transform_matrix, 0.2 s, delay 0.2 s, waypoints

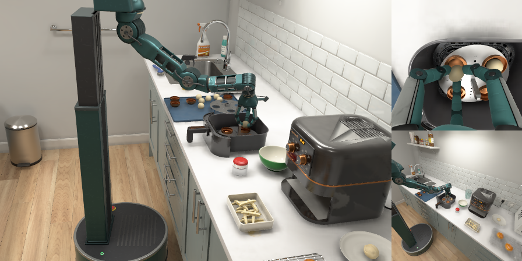R 626 -96 75, 0 0 -100, -34 -94 0, 26, tips 0 -21 151, 18 11 151, -18 11 151. Base. Camera 255 -1823 878, 7 90 -44, 100 -5 5
matrix: 0.941 -0.337 0.002 0.626 -0.337 -0.941 0.000 -0.096 0.002 0.000 -1.000 0.075; gripper: 0.026; thumb: 0.000 -0.021 0.151; index: 0.018 0.011 0.151; middle: -0.018 0.011 0.151
base: 0.000 0.000 0.000

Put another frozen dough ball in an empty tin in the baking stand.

matrix: 0.941 -0.339 0.001 0.626 -0.339 -0.941 -0.001 -0.094 0.002 0.001 -1.000 0.068; gripper: 0.012; thumb: 0.000 -0.017 0.149; index: 0.012 0.006 0.148; middle: -0.011 0.006 0.148
